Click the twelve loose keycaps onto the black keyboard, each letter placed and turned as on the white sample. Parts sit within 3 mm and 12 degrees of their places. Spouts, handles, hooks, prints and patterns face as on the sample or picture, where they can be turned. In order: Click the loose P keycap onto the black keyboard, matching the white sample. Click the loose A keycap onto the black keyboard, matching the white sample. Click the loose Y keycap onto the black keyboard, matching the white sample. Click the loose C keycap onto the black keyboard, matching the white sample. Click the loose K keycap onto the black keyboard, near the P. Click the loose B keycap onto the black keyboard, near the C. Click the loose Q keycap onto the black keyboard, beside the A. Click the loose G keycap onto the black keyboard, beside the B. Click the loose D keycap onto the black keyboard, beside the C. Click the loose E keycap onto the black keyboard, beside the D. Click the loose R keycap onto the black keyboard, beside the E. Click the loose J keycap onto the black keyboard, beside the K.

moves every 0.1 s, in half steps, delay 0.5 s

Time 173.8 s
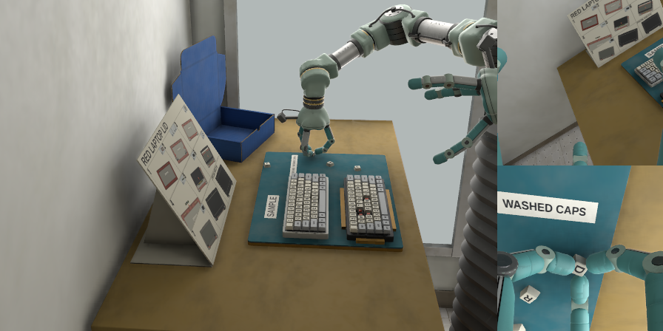C526 R543698672499600501549500587014t500486632i513507633m486507633e604610692 L575604507412537528529495596142t500582647i571459647m429459647e660599430

R545492344506406504500
R545496344506406502500
R545496342506406498500e405534419
R543498342506406494500
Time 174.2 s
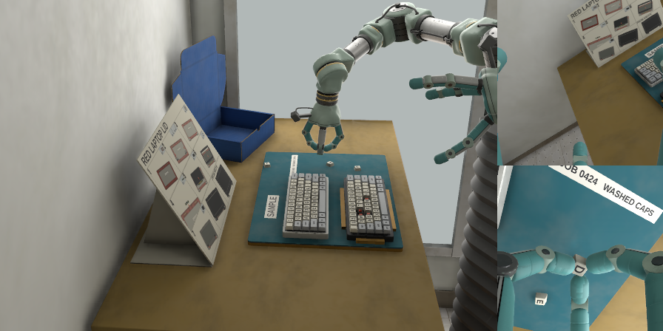C526 R548689653491600504512497599014t500486632i513507633m486507633e605609693 L576604507411537528529495596142t500582647i571459647m429459647e660599430

R541500344506406490500
R541504346506406486500
R539508356506412486500
R535512374506422486500
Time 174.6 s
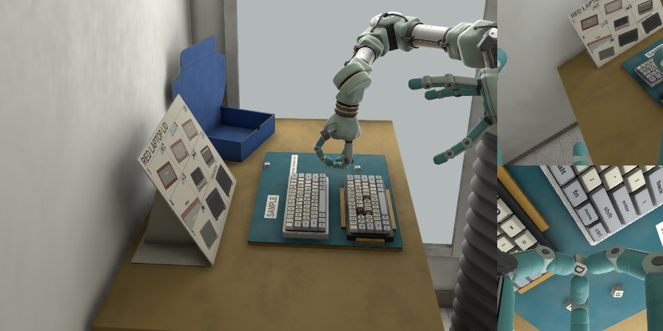C526 R554688626486599502457492590014t500486632i513507633m486507633e594614685 L576604507412537528529495596142t500582647i571459647m429459647e660599430

R529516406504442488500
R520518436502462490500
R512512468500480494500
hold
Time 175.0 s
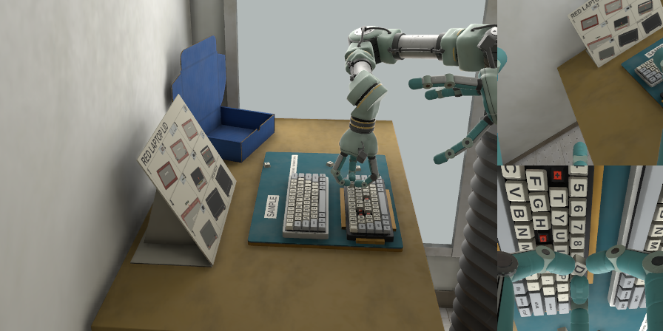C526 R560688602490599499419492558014t500486632i513507633m486507633e577619667 L576604507411537528529495596142t500582647i571459647m429459647e660599430

hold
R502498500
hold
hold
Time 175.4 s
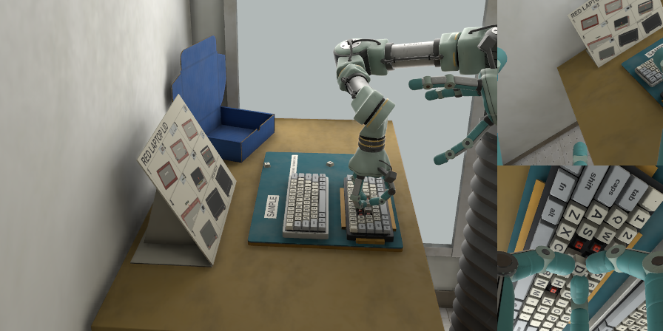C526 R566691581498600500402498517014t500486632i513507633m486507633e566622649 L576604507412537528529495596142t500582647i571459647m429459647e660599430

R502504500
R502510500500502500500t500504499i492496494m509496494
R502512500
R502510500
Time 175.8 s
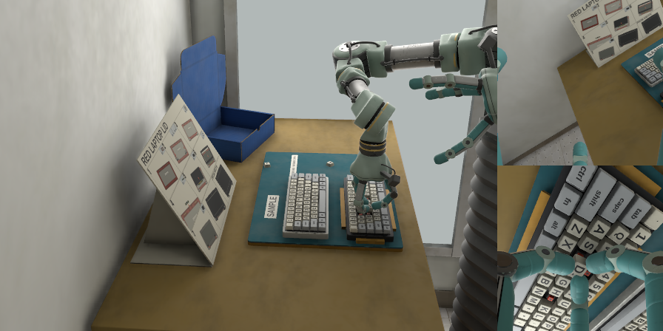C526 R566692578500600500401500512014t500486632i513507633m486507633e565623647 L576604507411537528529495596142t500582647i571459647m429459647e660599430

hold
hold
hold
hold
hold
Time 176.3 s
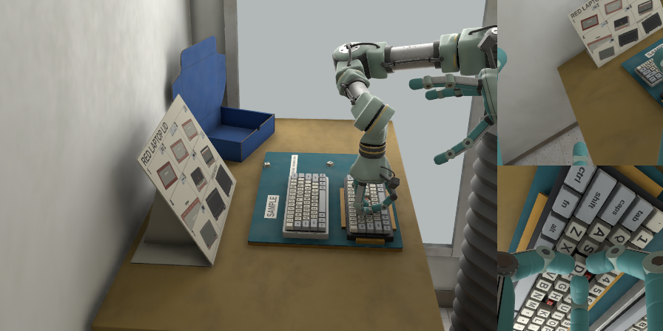C526 R566694578500600500401500512014t500486633i513507633m486507633e566624647 L576604507411537528529495596142t500582647i571459647m429459647e660599430

R502498502
R502498504
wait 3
Rt500503498i494497496m507497496
Rt500501500i498499499m502499499
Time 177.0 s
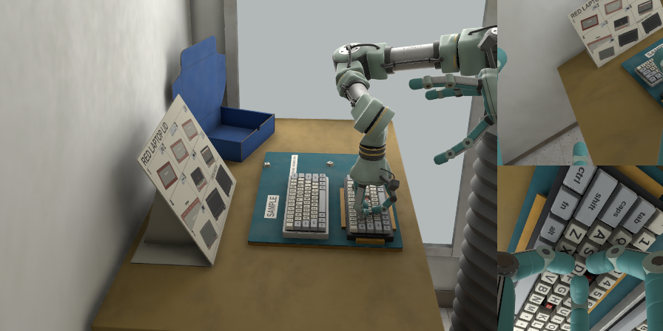C526 R566695578500600500401500512014t500486633i513507633m486507633e566624647 L576604507411537528529495596142t500582647i571459647m429459647e660599430

Rt500499500i501500500m499500500
Rt500498500i502501500m498501500
Rt500497500
Rt500498500
hold
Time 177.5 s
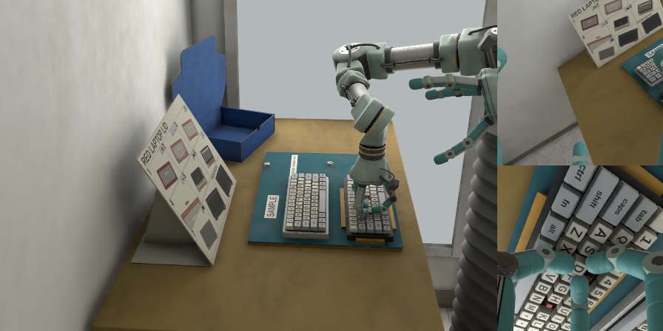C526 R566695578500600500401500512014t500486633i513507633m486507633e566624647 L576604507411537528529495596142t500582647i571459647m429459647e660599430

hold
hold
hold
hold
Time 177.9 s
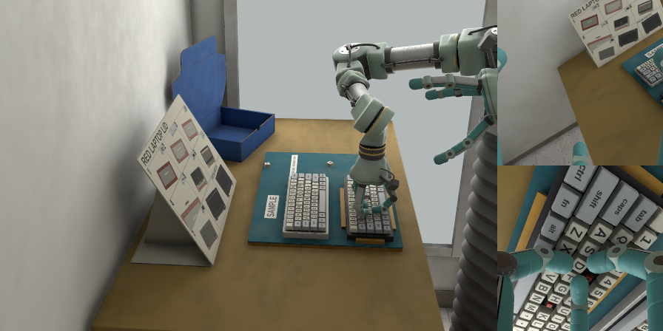C526 R566695578500600500401500512017t500484633i515508633m485508633e566624647 L576604507411537528529495596142t500582647i571459647m429459647e660599430

hold
hold
hold
R504492500t500506500i495498500m505498500
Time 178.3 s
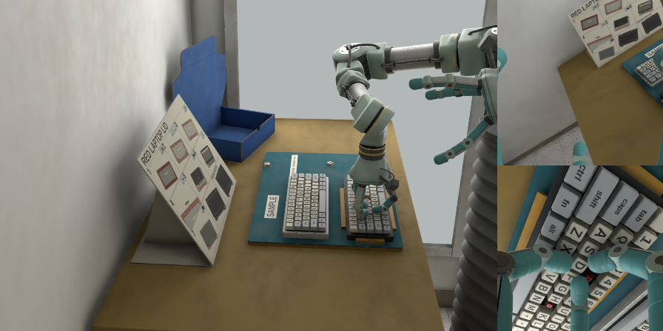C526 R566695578500600500401500512019t500483633i515508633m484508633e566624647 L576604507411537528529495596142t500582647i571459647m429459647e660599430

R504490498500500502500
Rm505498500
R502496498t500505500i495497500m505497500
R502502500t500505500i496497500m505497500
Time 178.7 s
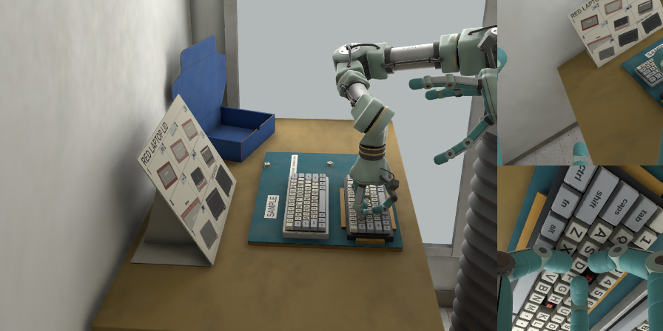C526 R566695578500600500401500512019t500483633i515508633m484508633e566624647 L576604507411537528529495596142t500582647i571459647m429459647e660599430

R502510500t500505500i495497500m505497500
R502526502t500504499i495497499m505497499
R502538502i497499498m503498498
R502540502t500505497i495497496m506497496
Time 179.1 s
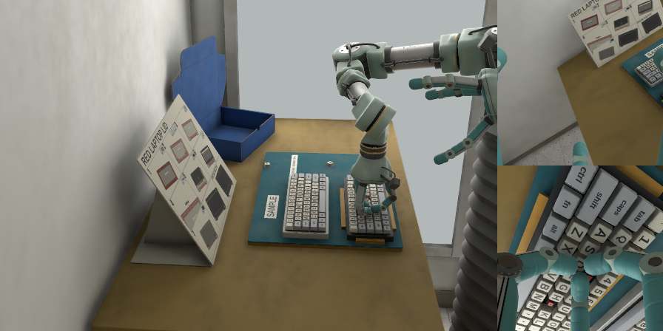C526 R567694578500600500401500512008t500489633i511506633m489506633e566624647 L576604507411537528529495596142t500582647i571459647m429459647e660599430

Rt500506496i492495494m508495494
hold
Rt500505499i493495497m507495497
R500532504m507496498
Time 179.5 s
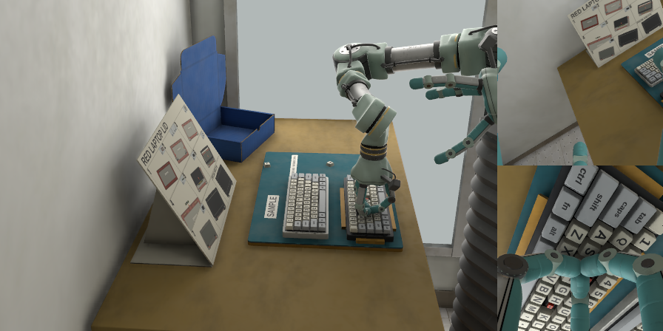C526 R567695578499600500401499512000t500493633i507504633m493504633e566624647 L576604507411537528529495596142t500582647i571459647m429459647e660599430

R500526504
R500496504t500500501i498498500m502499500
R500466506t500492503i506503502m494503502
R502456516502506498500t500486503i511506502m489506502
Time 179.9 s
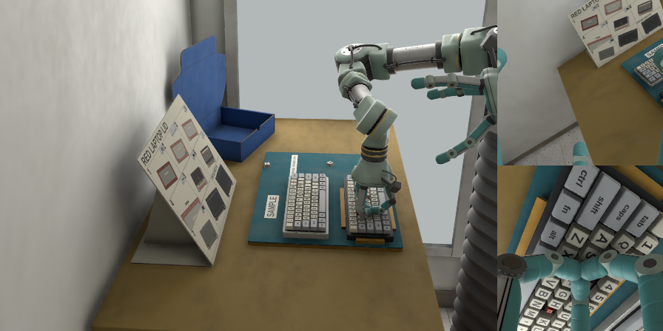C526 R567696578499600499401499512000t500494629i506504630m494504629e566625647 L576604507411537528529495596142t500582647i571459647m429459647e660599430

R506458530502514500500t500487503i511506501m489506502
R510470558500530500500t500492500
R511478584500544500500
R509484610500558500500
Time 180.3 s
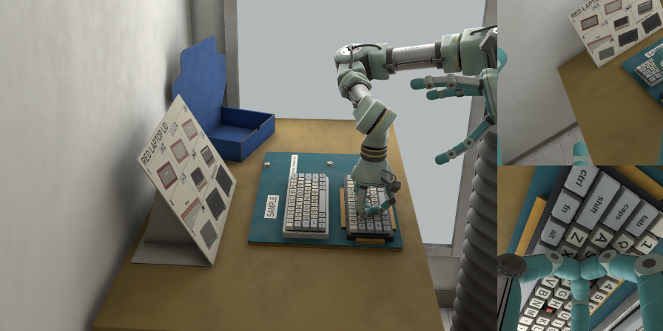C526 R567696578499600500401499512000t500493631i507504631m494504630e566625647 L576604507411537528529495596142t500582647i571459647m429459647e660600430

R509490626500566500500
R509494636500570500500
R511496638500572500500
R511498638500572500500
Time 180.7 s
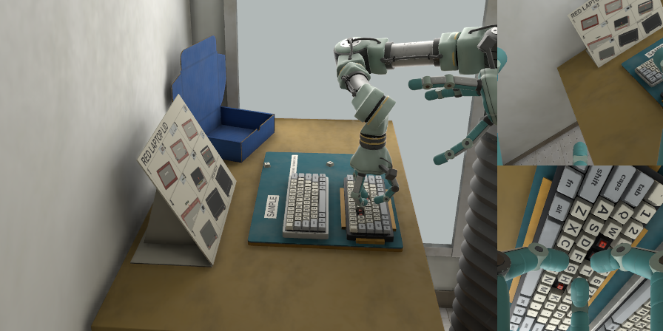C526 R567690584500600500403500523025t500479633i518510632m483510632e567621651 L576604507411537529529495596142t500582647i571459647m429459647e660599430

R513502638500572500500
R511508638502572500500
R511514636502572500500
R509526626500568500500
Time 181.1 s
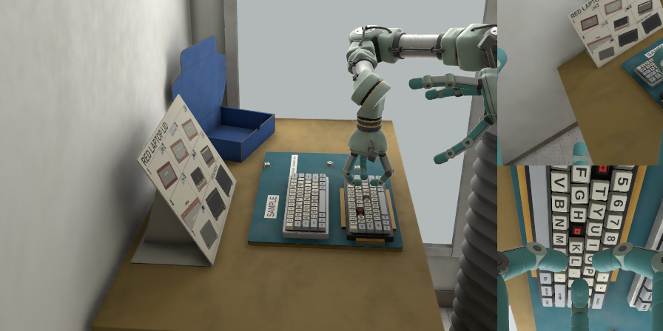C526 R569688603500600500416500554026t500479632i518510632m482510633e579619671 L576604507411537529529495596142t500582647i571459647m429459647e660599430

R509536610500560500500
R509546584500544500500
R506546556502528500500
R504532530502516500500
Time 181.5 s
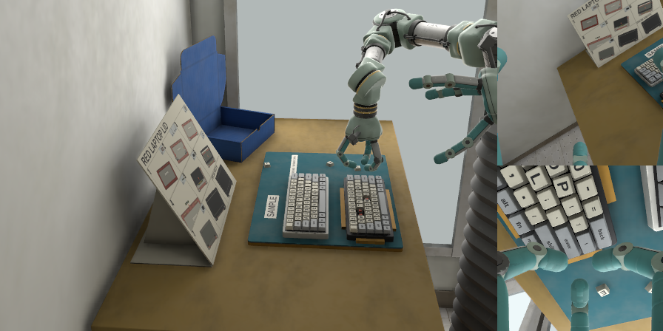C526 R571689630500600500451500587026t500479632i518510632m482510633e598612689 L576604507411537529529495596142t500582647i571459647m429459647e660599430

hold
R502502500500502502500
hold
hold
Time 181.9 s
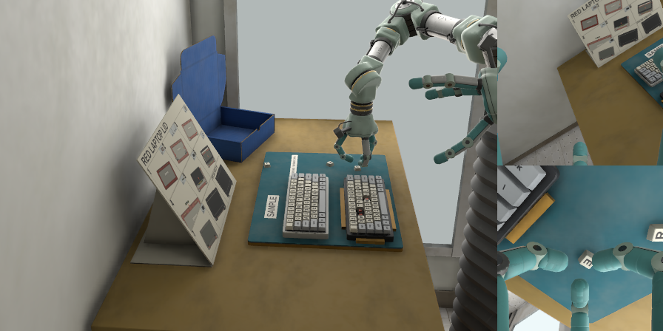C526 R572696648500600500483500599026t500479632i518510632m482510633e612606696 L576604507411537528529495596142t500582647i571459647m429459647e660599430

R502506498500500500500t500505500i497498500m504498500
R502512498500502500500i496498500
Rt500505500i496498500m505498500
Rt500504500i496498500m505498500
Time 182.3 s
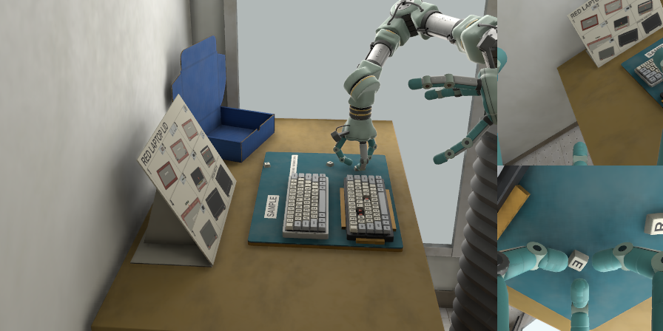C526 R572699650500600500488500599026t500479632i518510632m482510633e612606696 L576604507412537528529495596142t500582647i571459647m429459647e660599430

Ri496498500m504497500
Rt500503500i496498500m502498500
Rt500500499i498499498m502498498
R502494498t500502498i495497496m505497496
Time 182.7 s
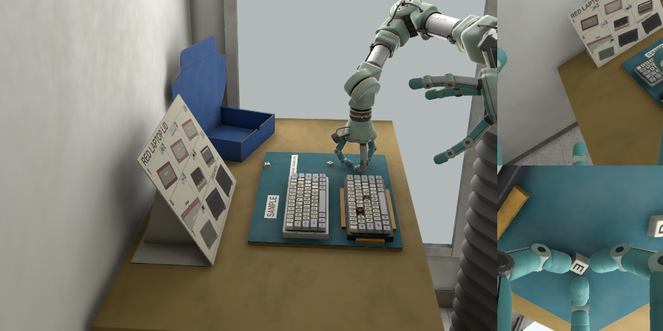C526 R572700650500600500488500599021t500482632i516509632m484509633e612606696 L576604507411537528529495596142t500582647i571459647m429459647e660599430

R502478488500494500500t500503497i494496495m507496495
R500456472500486500500t500503498i495498497m506497496
R496442444500470500500
R491440416500456500500
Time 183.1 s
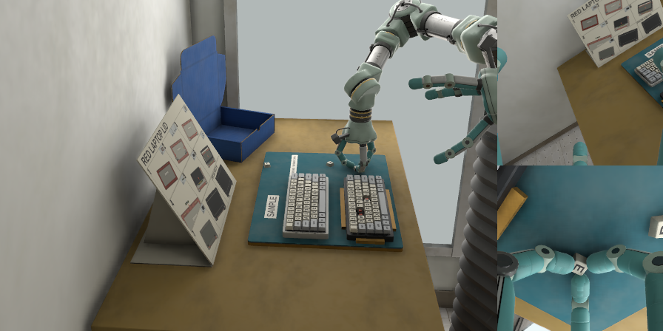C526 R572701650500600500489500599014t500485633i514508633m487507634e612606696 L576604507411537528529495596142t500582647i571459647m429459647e660599430

R487450388500442500500
R485462372500432500500
R483476364500428500500e391546427
R485484360500426500500
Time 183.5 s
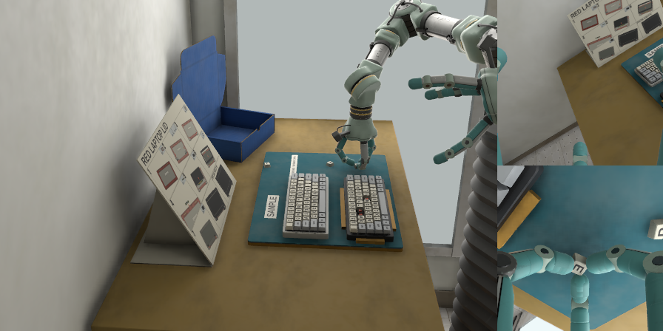C526 R572697648500600500484500599014t500485632i514507633m487507633e612606696 L576604507412537528529495596142t500582647i571459647m429459647e660599430

R485490360500426500500
R485496360500426500500
R485500360500426500500
R485504362498428500500
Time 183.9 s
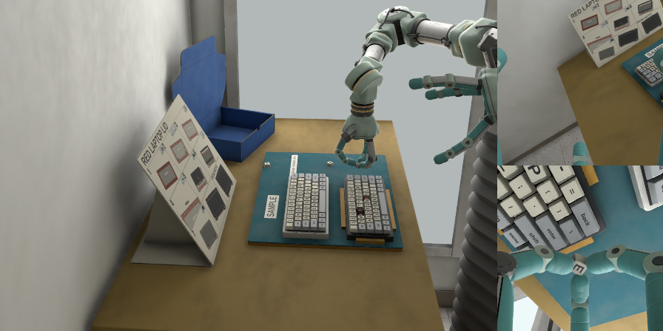C526 R569689629500600500451500587014t500485632i514507633m487507633e602611691 L576604507411537528529495596142t500582647i571459647m429459647e660599430

R487508372500432502500
R489514388500440500500
R491516414500454502500
R496516444498470500500
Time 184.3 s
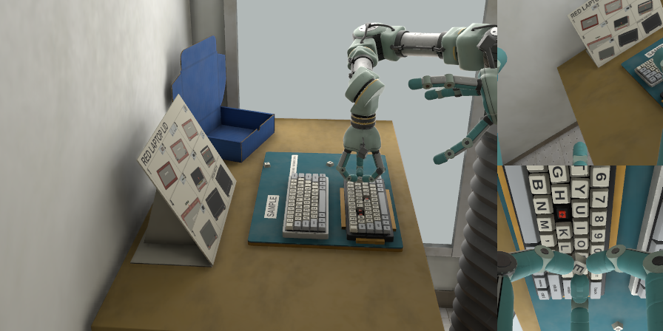C526 R566688605500600500418500558014t500485632i514507633m487507633e582618675 L576604507412537528529495596142t500582647i571459647m429459647e660599430

R500512472
R502504490498494500500
R502500498
hold
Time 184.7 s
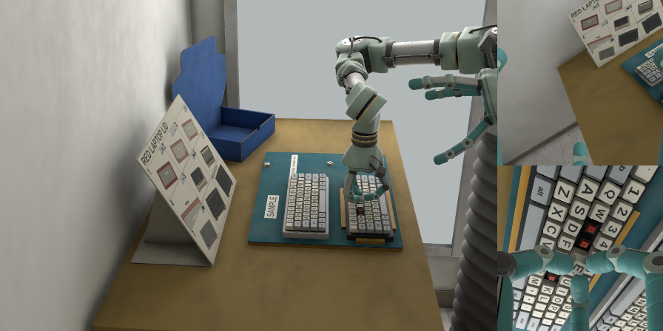C526 R563690583500600501402500521014t500485632i514507633m487507633e568621654 L576604507411537528529495596142t500582647i571459647m429459647e660599430

hold
R500504502
R500510502
R500512502
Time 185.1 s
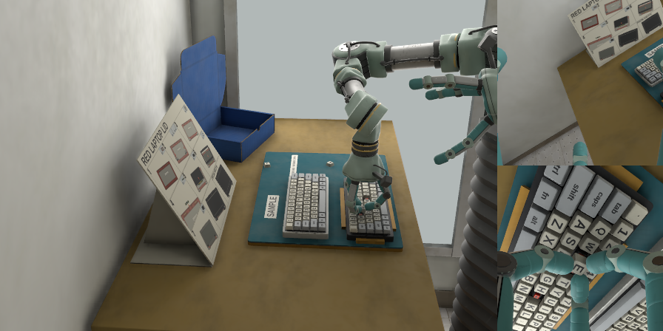C526 R562692578500600500401500512014t500485632i514507633m487507633e565623647 L576604507411537528529495596142t500582647i571459647m429459647e660599430

R500510500
hold
hold
hold
Rt500502499i496498498m504498497
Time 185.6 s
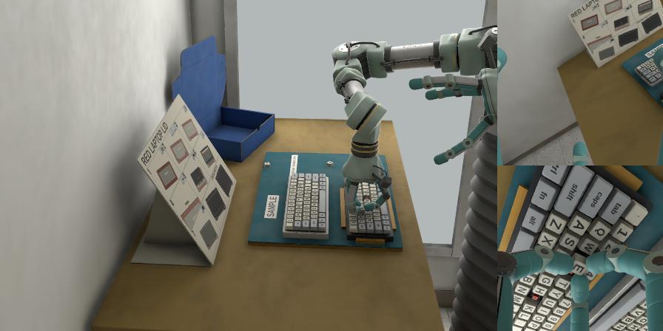C526 R562693578500600500401500511014t500485632i514507633m487507633e565623647 L576604507411537528529495596142t500582647i571459647m429459647e660599430

Rt500501499i499499499m502499499
Rt500499500i501500500m499500500
Rt500498500i502501500m498501500
hold
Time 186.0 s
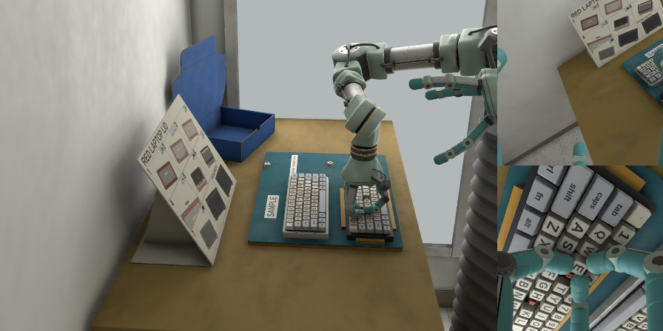C526 R561695578500600500401500511014t500485632i514507633m487507633e565624647 L576604507411537528529495596142t500582647i571459647m429459647e660599430

Ri501501500
Rm499501500
hold
hold
hold
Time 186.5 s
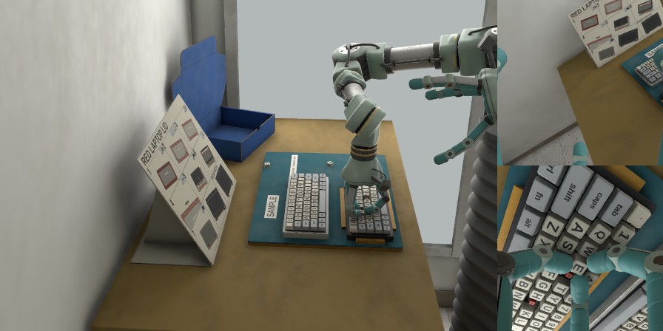C526 R561695578500600500401500511017t500483632i515508633m486507633e565624647 L576604507411537528529495596142t500582647i571459647m429459647e660599430

hold
Ri499500500m501499500
R504494502t500505501i495498500m505497500
R506490500502500500500
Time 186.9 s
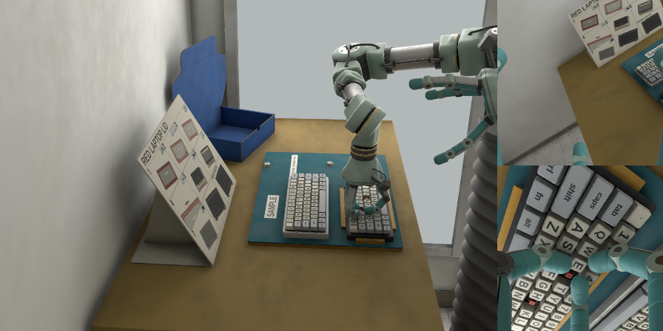C526 R561695578500600500401500511019t500483632i515508633m485508633e565624647 L576604507411537528529495596142t500582647i571459647m429459647e660599430

Rt500505500i495497500m505497499
R504496500t500505500i495497500m505497500
R502504500t500505500i495497500m505497500
R502510500t500505500i495497500m505498500
R502526500t500505500i495497500m504498500
R502538502t500502498i497498497m504498497
R502542502t500504497i494497496m507496496
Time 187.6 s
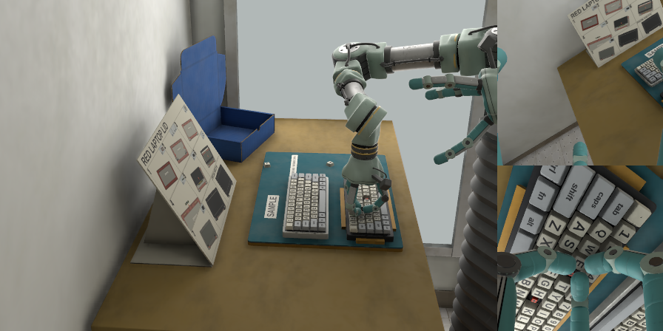C526 R562694578500600500401500512009t500487633i511507633m490506633e565624646 L576604507411537528529495596142t500582647i571459647m429459647e660599430

Rt500506496i492495494m509495494
hold
hold
R504534504
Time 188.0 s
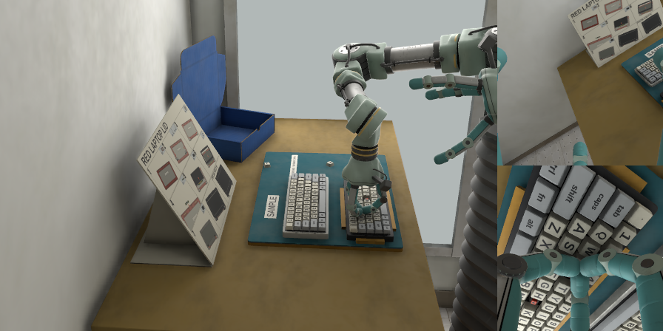C526 R562695577500600500401500512000t500492633i507504633m493504633e565624646 L576604507411537528529495596142t500582647i571459647m429459647e660599430

R504526504i494496498m508496498
R504498504t500500501i498498500m503499500
R502466506t500492502i506503502m495504502
R502456516500504500500t500486503i512506502m489507502
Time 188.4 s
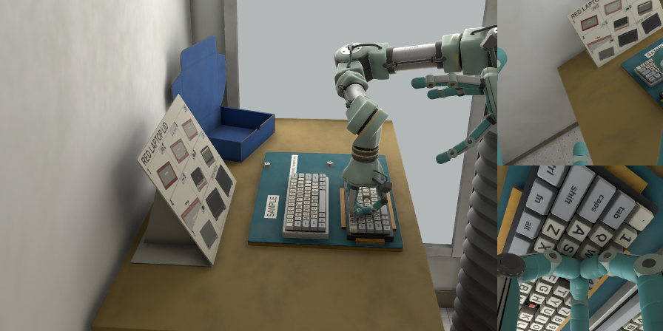C526 R562696577499600500401499511000t500493630i506504630m493503630e565625646 L577604507411537528529495596142t500582647i571459647m429459647e660599430

R500456532498508504500i511506502m489507502
R500470564498516506500m492505501
R495478594498524508500t500498500i504502501
R489484622498532508500
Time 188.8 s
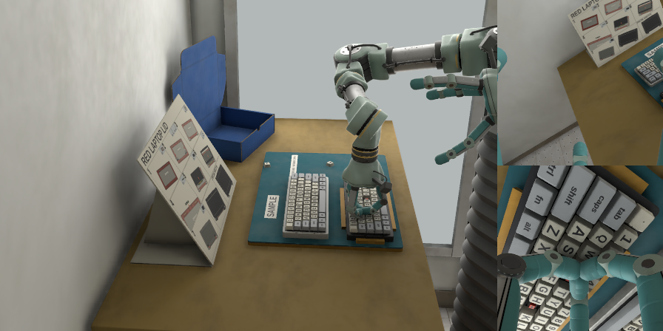C526 R562696577499600500401499511000t500493630i505504630m494503630e565625646 L576604507411537528529495596142t500582647i571459647m429459647e660600430

R487490640498536508500
R485494650500538508500
R485496654500538506500
R485498654502538502500
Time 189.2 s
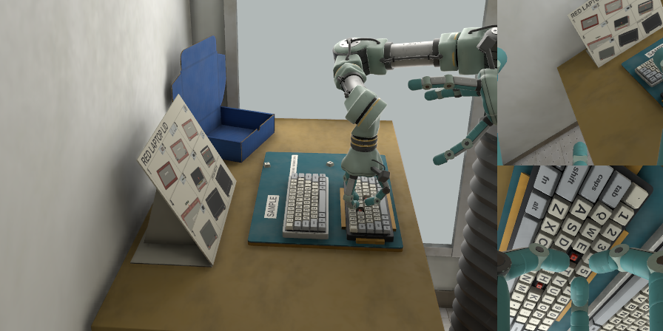C526 R561690582498600500401498515023t500480633i516509632m483509633e567621651 L576604507412537529529495596142t500582647i571459647m429459647e660599430

R485500654502538498500
R485506654500540496500
R485514652500540494500
R485526642498536494500
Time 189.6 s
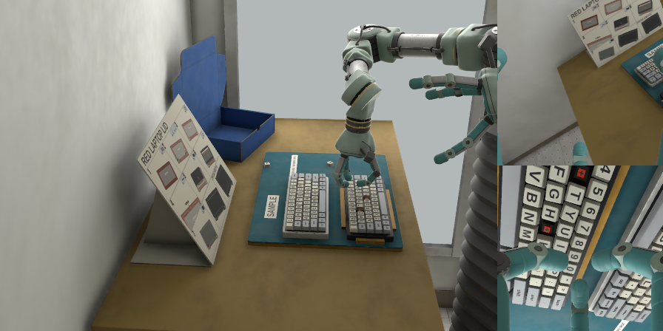C526 R560688602494600499406495532026t500479633i518510633m482510632e580617672 L576604507411537529529495596142t500582647i571459647m429459647e660599430

R487536624498530492500
R493544594498524494500
R494546562498516496500
R498534532500508498500
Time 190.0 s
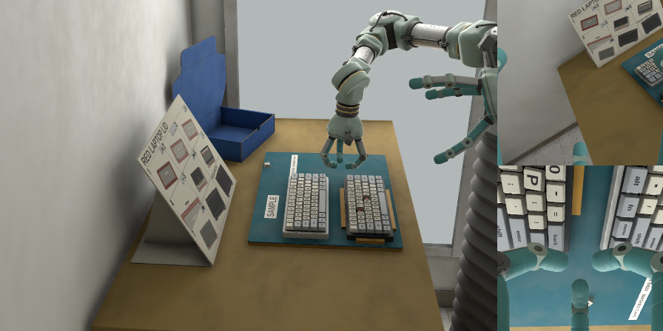C526 R557689632494600502417494556026t500479633i518510633m482510632e597612688 L576604507411537528529495596142t500582647i571459647m429459647e660599430

hold
hold
hold
R504496498500500500500
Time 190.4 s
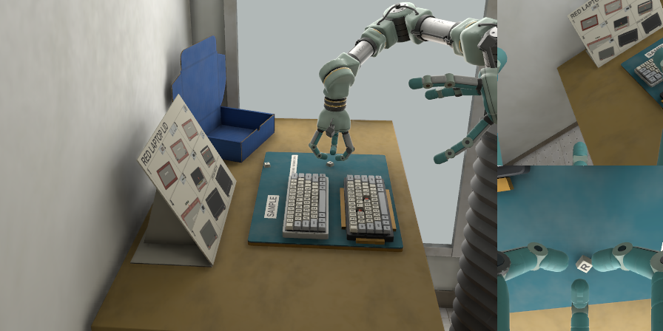C526 R554695654499600501430499571026t500479633i518510633m482510632e607609694 L576604507412537528529495596142t500582647i571459647m429459647e660599430

hold
R504500498t500506500i495498500m504498500
R502508498500502500500
R502512498t500506500i495497500m504498500
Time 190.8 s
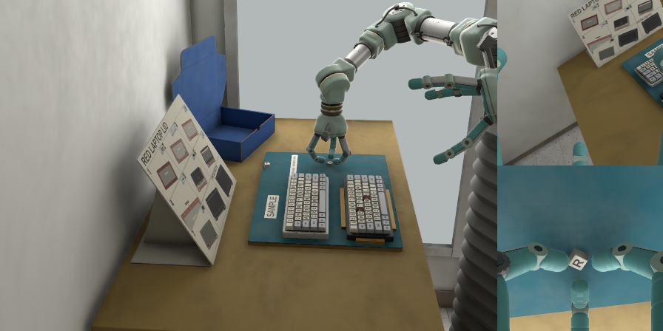C526 R554699659500600501432499573026t500479633i518510633m482510632e606609693 L576604507412537528529495596142t500582647i571459647m429459647e660599430

Rt500504500i495497500m504498500
Rt500504500i495497500m504498500
Rt500499500i499499500m501500500
R504498500t500501498i497498497m503498498
Rt500503496i494496494m506497495
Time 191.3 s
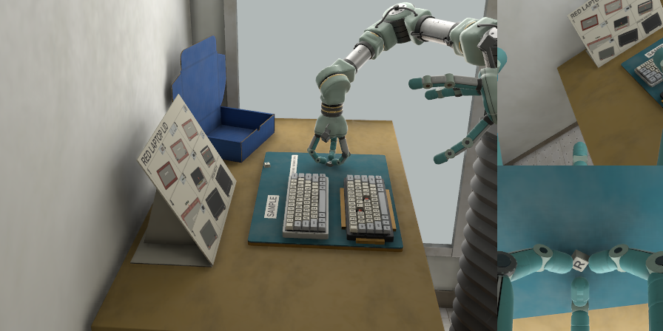C526 R554700659500600500432500574018t500484633i514509633m485509632e606609693 L576604507412537528529495596142t500582647i571459647m429459647e660599430

R504486494500506500500t500505497i492495494m507496495
R506466486500514502500t500505497
R506446466500530504500
R510438444502548506500
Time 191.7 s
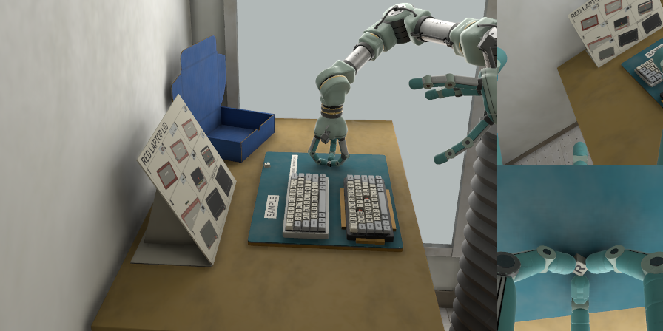C526 R554701658500600500433500574014t500486633i513508634m486508633e606610693 L576604507411537528529495596142t500582647i571459647m429459647e660599430

R511444422500568508500i491496494
R515456406500584510500
R515470396496596510500
R515480390494600510500
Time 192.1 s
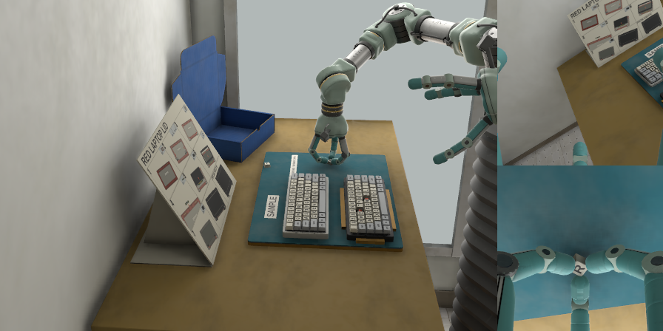C526 R554698657500600500436500577014t500486632i513507633m486508632e606609693 L576604507412537528529495596142t500582647i571459647m429459647e660599430

R517488390492602508500
R517494390490602506500e430522449
R517496390490602502500e428522445
R517496390488602500500e426528433
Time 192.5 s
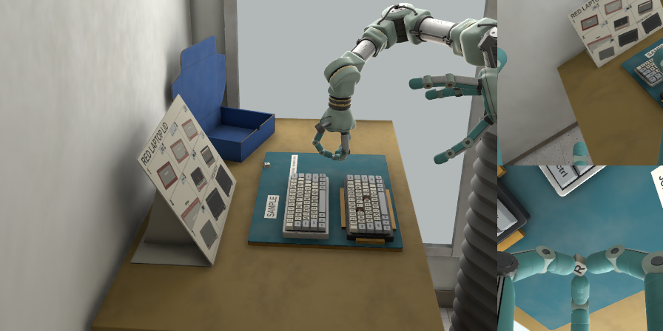C526 R556689644495600502472497596014t500486632i513507633m486508633e605609693 L576604507411537528529495596142t500582647i571459647m429459647e660599430

R517498390488600498500
R517500392490602496500
R517500390490602492500
R515502390492602492500
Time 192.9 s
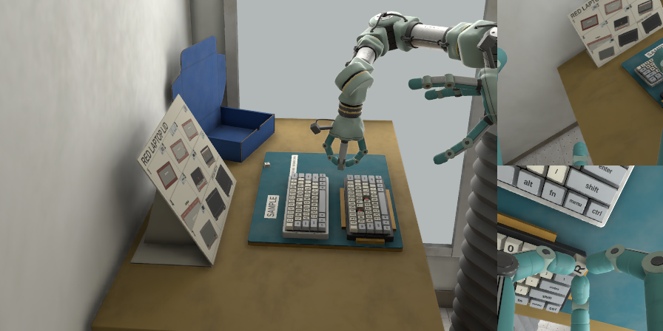C526 R558688625491600501532502595014t500486632i513507633m486508633e595613686 L576604507412537528529495596142t500582647i571459647m429459647e660599430

R515506396494596490500
R513510404498588490500
R513514422500572492500
R510518444500552494500
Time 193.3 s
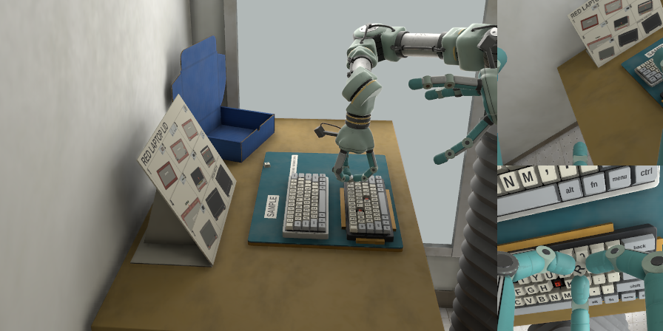C526 R560688606493600500580506560014t500486632i513507633m486508633e583618675 L576604507412537528529495596142t500582647i571459647m429459647e660599430

R508516468500532496500
R504508486500516498500t500503499i493497496m505497497
hold
hold
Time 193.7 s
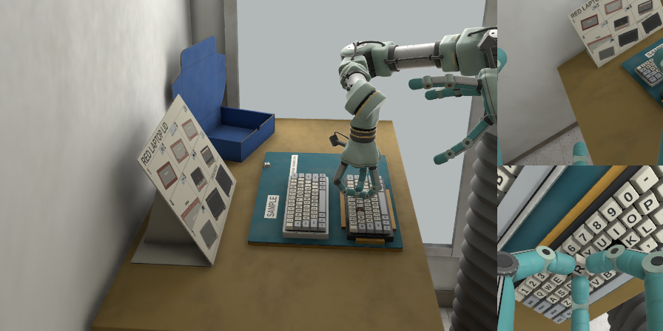C526 R562689590497600499599503513014t500486632i513507633m486508633e572626660 L576604507412537528529495596142t500582647i571459647m429459647e660599430

Rt500503498
hold
R502500500500496500500
R502506500500492502500
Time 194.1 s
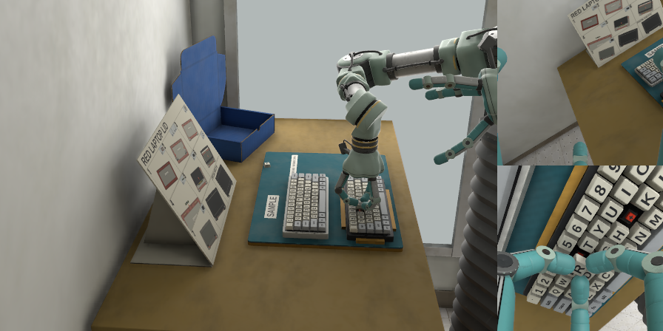C526 R563692582500600500599500489014t500486632i513507633m486508633e570631652 L576604507411537528529495596142t500582647i571459647m429459647e660599430

R502510500500490502500
R504512502
hold
R502502500
